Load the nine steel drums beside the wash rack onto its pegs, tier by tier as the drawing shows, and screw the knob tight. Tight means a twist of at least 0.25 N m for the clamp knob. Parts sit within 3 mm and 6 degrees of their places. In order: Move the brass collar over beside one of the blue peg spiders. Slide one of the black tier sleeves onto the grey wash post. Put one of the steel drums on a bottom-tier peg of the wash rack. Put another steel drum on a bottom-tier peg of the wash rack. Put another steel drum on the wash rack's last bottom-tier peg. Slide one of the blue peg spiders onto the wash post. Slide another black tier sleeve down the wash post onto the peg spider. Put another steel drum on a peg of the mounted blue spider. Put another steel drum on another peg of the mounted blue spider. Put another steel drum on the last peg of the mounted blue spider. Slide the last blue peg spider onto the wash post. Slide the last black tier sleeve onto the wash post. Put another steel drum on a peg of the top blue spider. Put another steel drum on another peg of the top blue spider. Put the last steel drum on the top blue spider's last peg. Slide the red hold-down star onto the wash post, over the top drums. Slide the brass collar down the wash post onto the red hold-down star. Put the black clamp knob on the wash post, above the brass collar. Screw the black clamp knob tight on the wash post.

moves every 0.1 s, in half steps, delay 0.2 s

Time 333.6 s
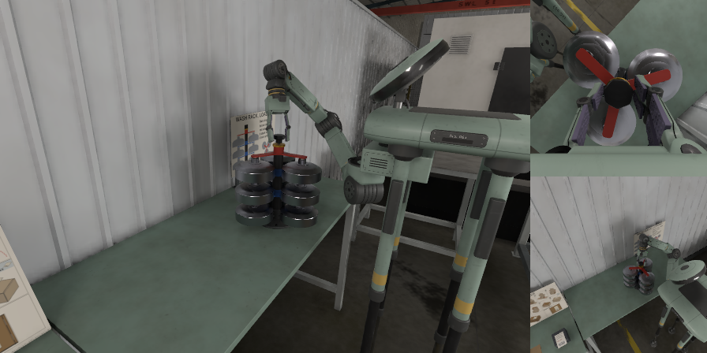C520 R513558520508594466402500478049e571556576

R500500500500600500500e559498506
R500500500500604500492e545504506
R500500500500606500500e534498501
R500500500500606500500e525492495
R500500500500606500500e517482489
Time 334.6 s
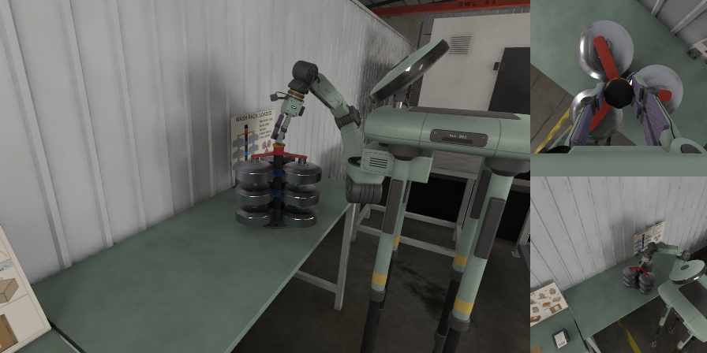C520 R513558520465594499497500600041e590548574

R502500499499508498500
R501500497499474498500
R500500500500438500500e460556534
R500500500500410500500e461566538
R498502501500398500500e472558531
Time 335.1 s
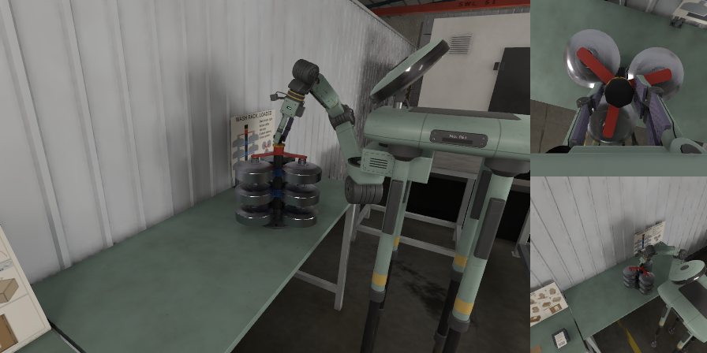C520 R513558520467594510529500596050e583548574

R500500500500396500500e486542522
R500500500500394500500e483532514
R500500500500394500500e478522507
R500500500500394500500e476510500
R500500500500396500500e473498492
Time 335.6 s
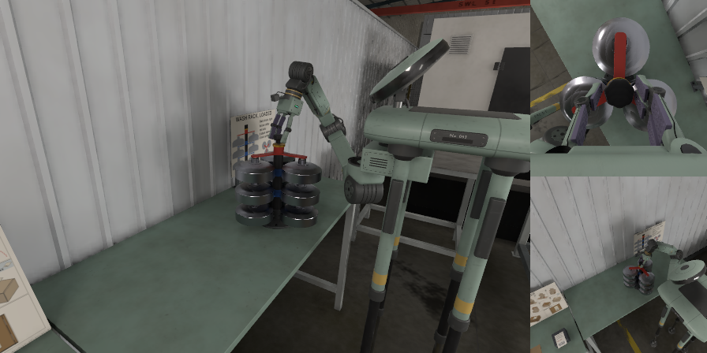C520 R513558520473594479441500580053e575562581

R500500500500398500500e461496488
R500500500501402502500e476478482
R499500498501424502500e503458479
R500498500500450500500e515456480
R501498502500476500500
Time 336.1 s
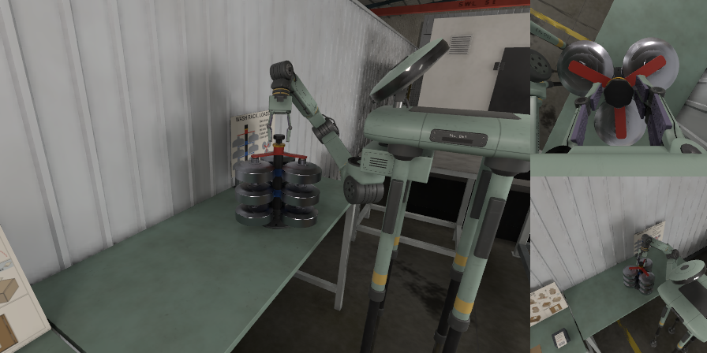C520 R513558520501594465400500499053e568561579

hold
R500502500
hold
R500500500500502500482e508494497
R500500500500516500500
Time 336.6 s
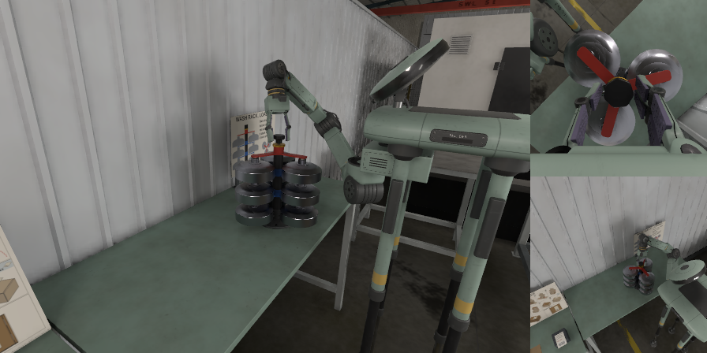C520 R513558520509594467403500475053e569556577

R500500500500534500500
R500500500500564500500
R500500500500588500500e570486503
R500500500500600500500e559498506
R500500500500604500492e547502505
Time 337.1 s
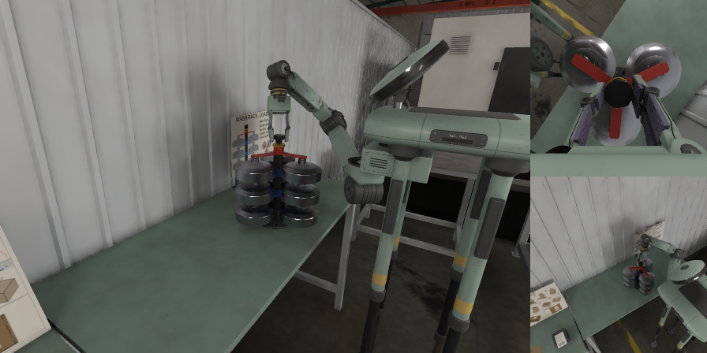C520 R513558520500594465400500501042e578553576

R500500500500608500500e536496500
R500500500500604500500e525490495
R500500500500606500500e517482489
R502500499499606498500e505474482
R502500499499602498500e494468477
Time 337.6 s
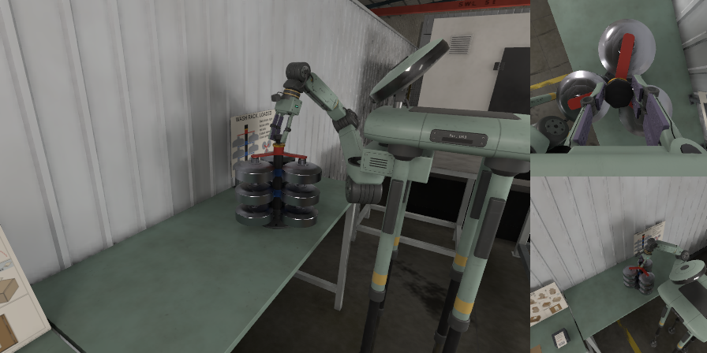C520 R513558520474594477435500576042e590552577

R502500499499596498500e475472478
R502500499499574498500e462484487
R502500499499548498511e458498495
R502500499499510498500
R501500497500474500500
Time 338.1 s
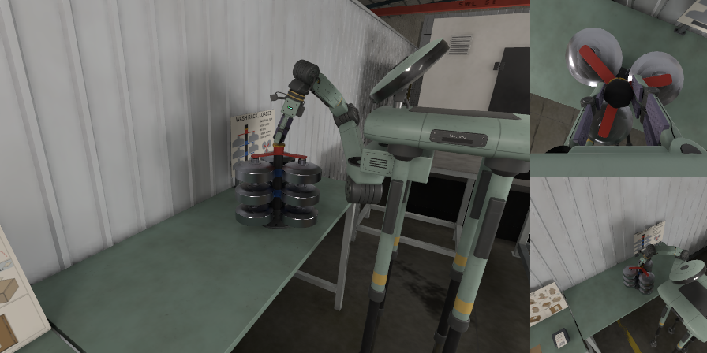C520 R513558520466594509526500597042e587546572

R500500500500438500500e460556534
R500500500499412498500e461566538
R498500501499400498500e472558531
R500500500500398500500e485540520
R500500500500396500500e483532514
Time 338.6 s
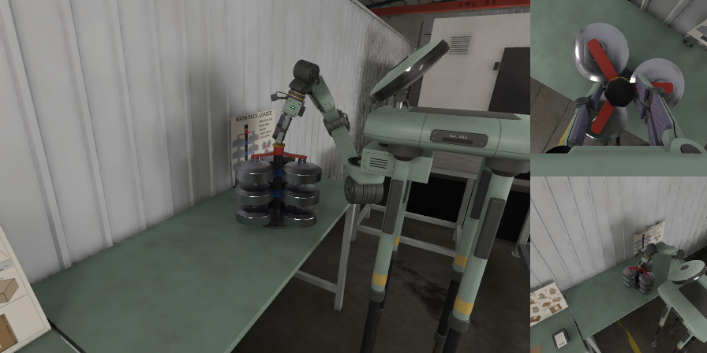C520 R513558520465594501502500600053e578556578

R500500500500394500500e478522507
R500500500500394500500e476510500
R500500500501394502500e474500493
R500500500501396502500e461498488
R500500500500402500500e478476481
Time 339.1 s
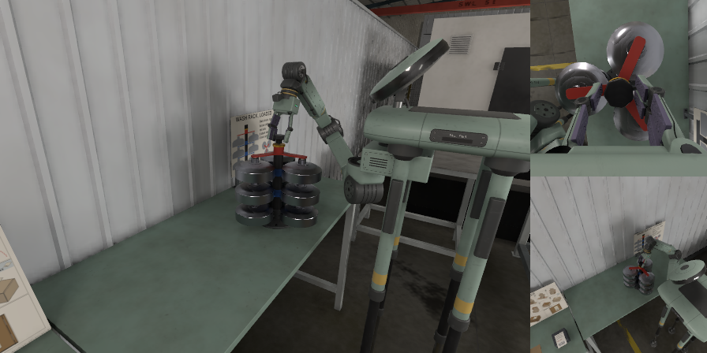C520 R513558520480594472420501560053e573563581

R499500498500424500500e503458479
R500500500501452502482e518456480
R501500502501490502500e529470490
R500500500500526500500
R500500500500562500500
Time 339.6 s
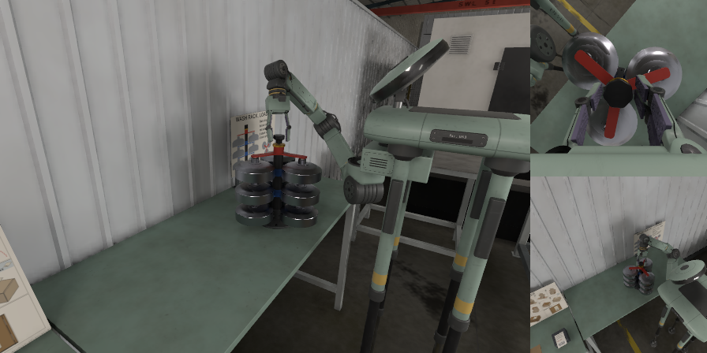C520 R513558520507594466402500479052e570557577

R500500500500590500500e573486504
R500500500500602500500e562498506
R500500500500606500492e547502505
R500500500500606500500e536498500
R500500500500606500500e525490495
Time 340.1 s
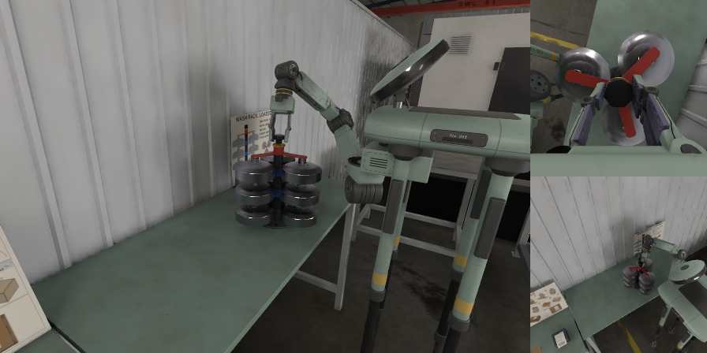C520 R513558520487594468407500537042e585553577

R500500500499604498500e517482489
R500500500499606498500e507474481
R500500500499604498500e494468477
R502500499499600498500e475472478
R502500499500574500500e463486489
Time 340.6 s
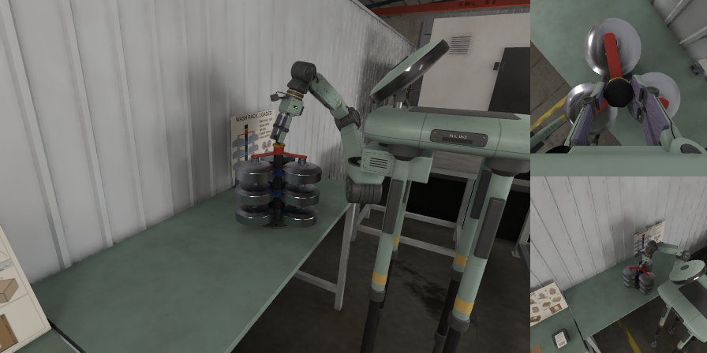C520 R513558520466594492477500597041e591549575

R502500499500548500512e459498496
R502500499499510498500
R501500497499474498500
R500500500500438500500
R498500501500410500500e462570540
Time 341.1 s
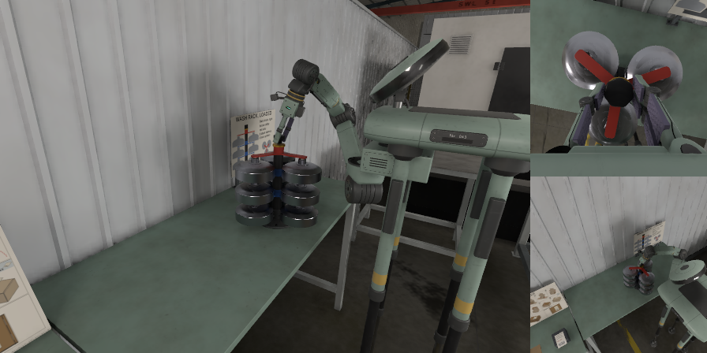C520 R513558520468594511532500595048e584546573

R498502501500398500500e469564533
R500502500500394500500e484546523
R500500500500394500500e486532515
R500500500500396500500e478522507
R498500501500394500500e473510499
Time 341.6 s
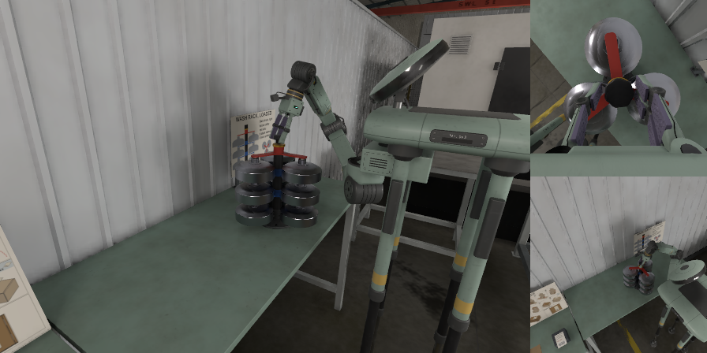C520 R513558520469594485457500590054e576560581

R500500500500394500500e471498493
R500498500500396500500e461496488
R500500500500400500500e477474480
R499500498500424500500e502458477
R502500499501454502482e518456480
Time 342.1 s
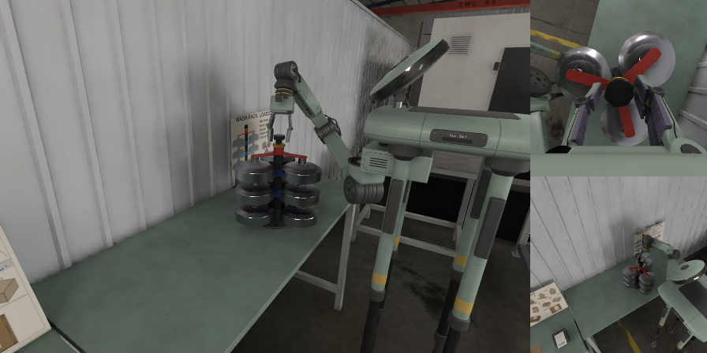C520 R513558520495594466401500516054e569563580

R500500500501492502500
R499500503500526500500e542478498
R501500502500562500500
R502500499501588502500e573486504
R500500500500600500500e559500506
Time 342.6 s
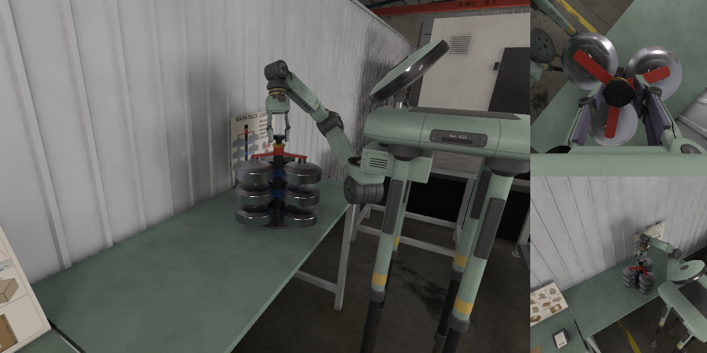C520 R513558520505594466401500487044e574554577

R500500500500604500500e547504505
R500500500500606500492e537498501
R500500500500606500500e528490495
R502500499500606500500e518482488
R501500497500606500500e505476482
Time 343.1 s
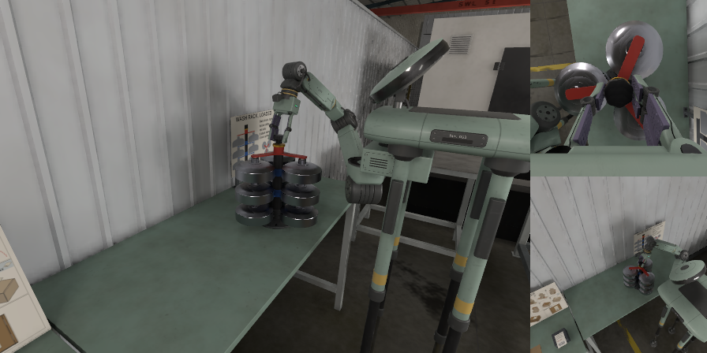C520 R513558520479594473421500561042e589552577

R501500497500604500500e494468477
R501500497499598498500e475472478
R501500497499578498500e462484487
R501500497500550500500e461496495
R501500497500524500500
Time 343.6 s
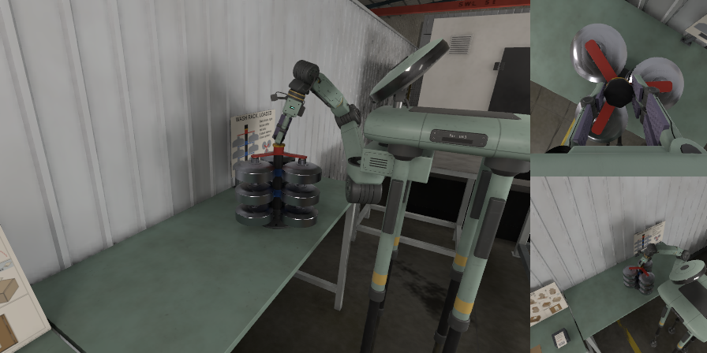C520 R513558520466594502506500600042e589546573

hold
hold
R502500499499482498511
R502500499499462498500
R500500500500434500500e460560537
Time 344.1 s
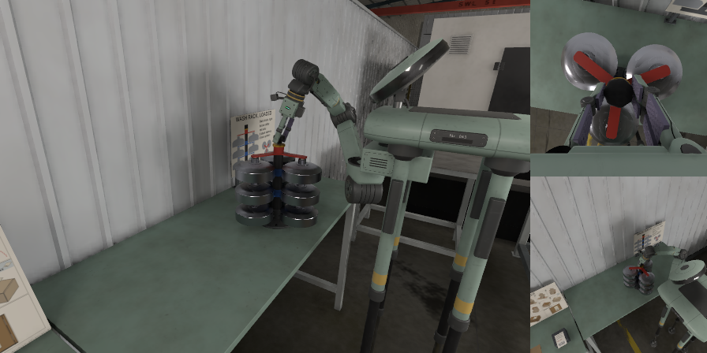C520 R513558520468594513537500593042e584545572

R498500501500412500500e461566538
R498500501500398500500e471560532
R500500500500394500500e485542520
R500500500500396500500e485532513
R500500500500396500500e477522506
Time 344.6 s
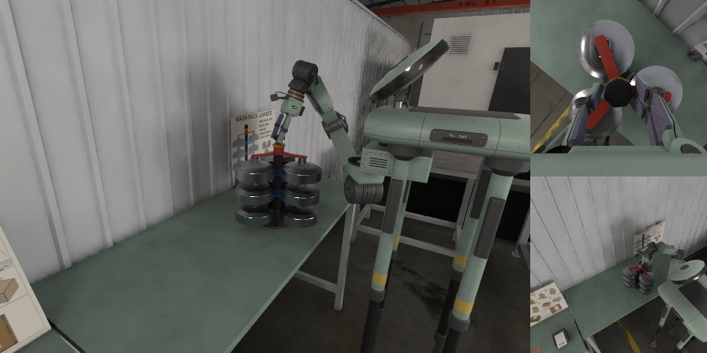C520 R513558520466594495485500599053e577558580

R500500500500394500500e473510499
R500500500500394500500e471498493
R500500500500396500500e461494488
R499500498501400502500e478474481
R499500498501422502500e502458477
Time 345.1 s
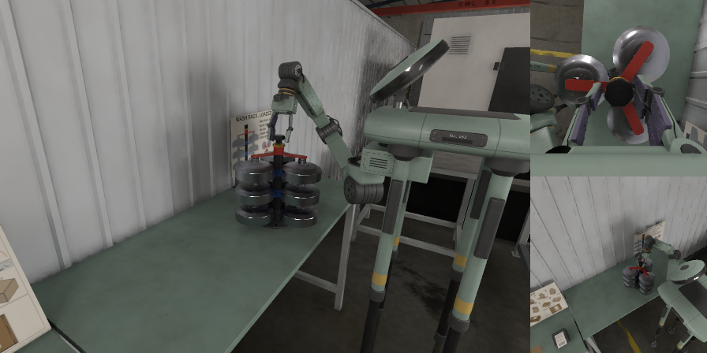C520 R513558520485594469410500544053e571563581

R501500502500454500482e518458480
R501500502500492500500
R500500500500528500500e542478498
R500500500501564502500
R500500500501588502500e572486502
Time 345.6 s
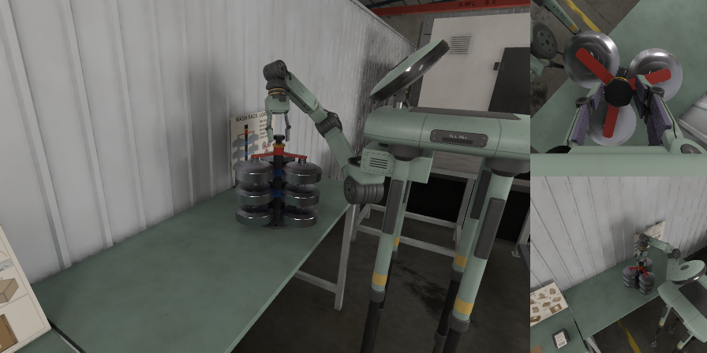C520 R513558520507594466402500480049e571556577

R500500500500602500500e559498506
R500500500500604500491e547502505
R500500500500606500500e539498500
R500500500500602500500e525492495
R502500499500604500500e517482489
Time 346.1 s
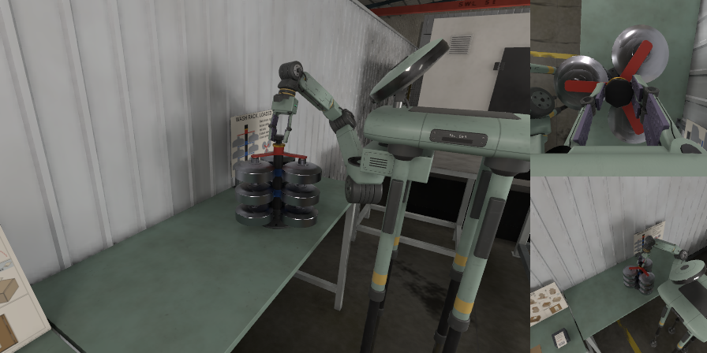C520 R513558520481594471416500555042e587553577

R502500499500604500500e505474482
R502500499499604498500e494468477
R502500499499598498500e475472478
R502500499499576498500e462486487
R502500499499548498512e459498496
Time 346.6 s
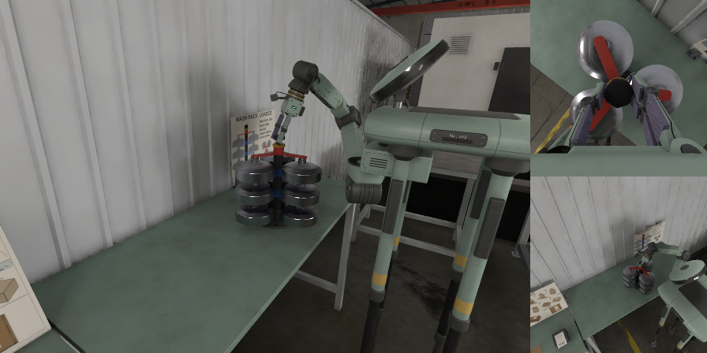C520 R513558520465594499497500600041e591547574

R502500499500510500500
R502500499500472500500e471532522
R500500500499438498500
R498500501499412498500e465566538
R498500501500398500500e474558530
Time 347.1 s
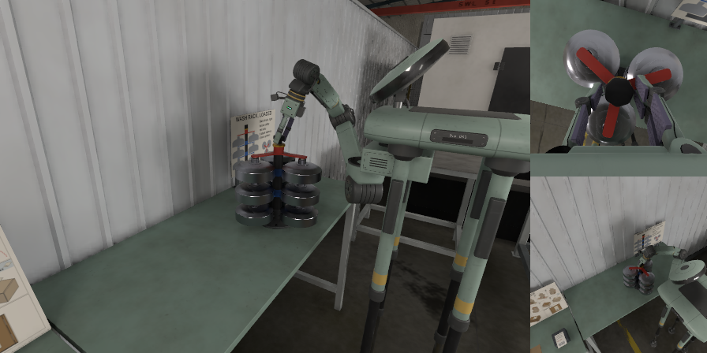C520 R513558520467594510529500596053e583548574

R500500500500396500500e485542520
R500500500500394500500e489528512
R500500500500396500500e483520507
R500500500500394500500e471512500
R498502501500394500500e467502494
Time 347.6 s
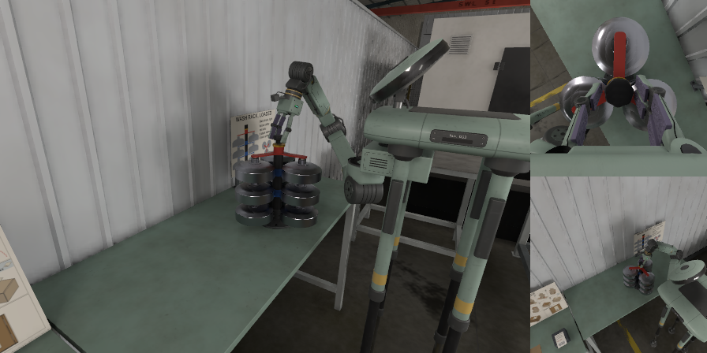C520 R513558520471594482449500586054e576562581

R497500499500396500500e459498489
R499500498501402502500e478474481
R500500500501426502500e504456478
R503498501500452500482e518458480
R501498502500490500500e527470489
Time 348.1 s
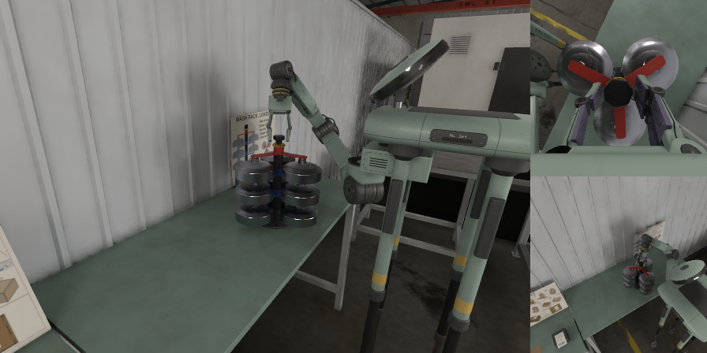C520 R513558520501594465400500499054e568561579

R500502500500526500500e542478498
R500502500500562500500
R500500500501588502500e572488502
R500500500501602502500e562500506
R500500500500604500492e547502505
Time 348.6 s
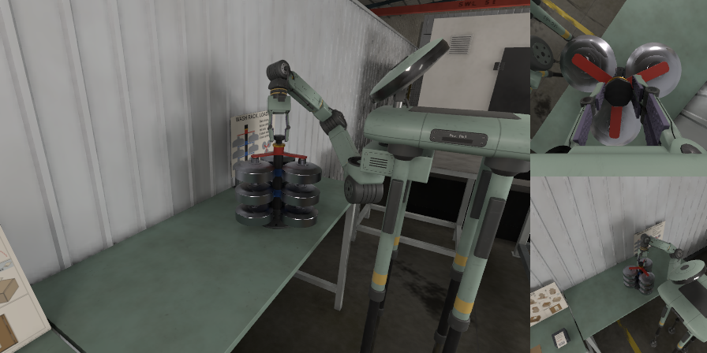C520 R513558520503594465400500492042e578553576

R500500500500606500500e539496500
R502500499500606500500e527490494
R502500499500606500500e517482489
R501500497500606500500e505474482
R501502497499606498500e494468477
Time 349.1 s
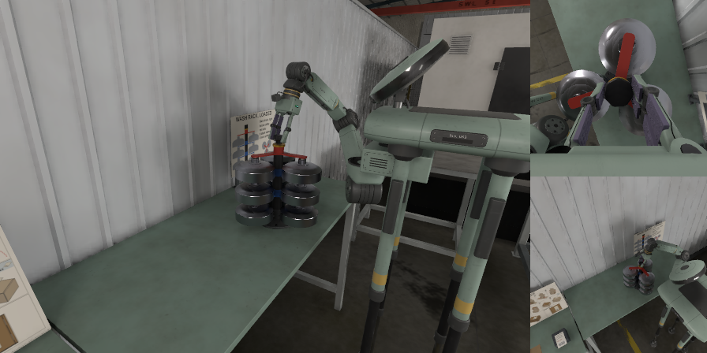C520 R513558520472594480442500582041e590552577

R501500497499598498500e474472479
R502500499499576498500e461486488
R502500499499548498512e458498495
R502500499499508498500
R501500497500474500500e471532522
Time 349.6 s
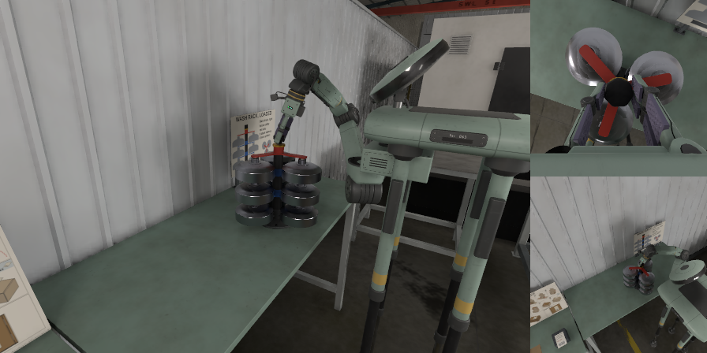C520 R513558520467594509526500596041e587546572

R500500500500438500500
R498502501499412498500e462566537
R499502503499400498500e474558530
R500500500500396500500e486542522
R500498500501392502500e490528514
